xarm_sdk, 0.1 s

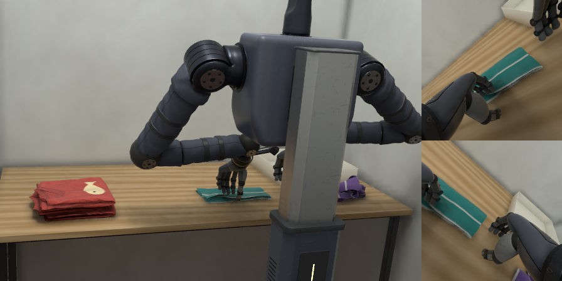R 351 -173 70, -1 5 -100, 100 10 0, 44, tips 15 17 125, 21 76 126, 4 77 125, -13 77 122, -28 79 109. L 327 11 37, -1 -2 -100, -100 -3 1, 45, tips 15 -17 124, 21 -76 125, 4 -77 125, -13 -77 121, -28 -79 109. Base. Camera -1134 630 610, 91 -32 -24, -32 -95 7
right.set_servo_cartesian([350.7, -172.9, 70.1, -179.9, -3.1, 95.6])
right.set_gripper_position(392)
right.move_thumb(15.1, 17.0, 124.6)
right.move_index(21.3, 75.9, 125.7)
right.move_middle(4.0, 76.7, 125.5)
right.move_ring(-12.5, 76.7, 121.8)
right.move_little(-28.0, 78.9, 109.1)
left.set_servo_cartesian([327.5, 10.8, 37.2, 179.2, -1.0, -88.3])
left.set_gripper_position(395)
left.move_thumb(14.8, -16.8, 124.0)
left.move_index(21.2, -76.3, 125.2)
left.move_middle(3.7, -76.6, 125.0)
left.move_ring(-12.5, -76.9, 121.5)
left.move_little(-27.6, -78.9, 109.0)
base.move(0.0, 0.0, 0.0)

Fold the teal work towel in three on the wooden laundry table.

right.set_servo_cartesian([350.6, -172.7, 70.2, -179.9, -3.1, 95.6])
right.set_gripper_position(391)
right.move_thumb(15.1, 17.1, 124.7)
right.move_index(21.3, 75.9, 125.6)
right.move_middle(4.0, 76.6, 125.5)
right.move_ring(-12.4, 76.5, 122.1)
right.move_little(-27.9, 78.9, 109.0)
left.set_servo_cartesian([329.3, 14.6, 40.1, 179.4, -1.1, -88.3])
left.set_gripper_position(294)
left.move_thumb(14.8, -25.4, 124.0)
left.move_index(21.2, -68.3, 125.2)
left.move_middle(3.7, -68.6, 125.0)
left.move_ring(-12.5, -68.9, 121.5)
left.move_little(-27.6, -69.9, 109.0)
base.move(-0.1, 0.0, 0.0)
